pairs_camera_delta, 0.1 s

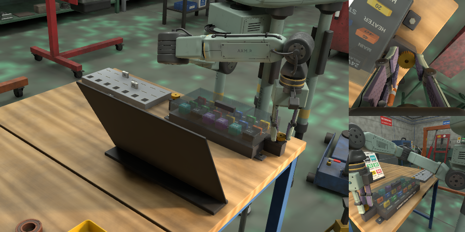R 296 46 1146, -6 88 47, 99 10 -7, 28. Base. Camera 1487, 5 -88 -47

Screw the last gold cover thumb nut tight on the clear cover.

position x=-1 y=+0 z=-1 rotation rx=-1.5 ry=+24.1 rz=+13.3 grip=-28 | base forward=+0 left=+0 turn_left=+0.0
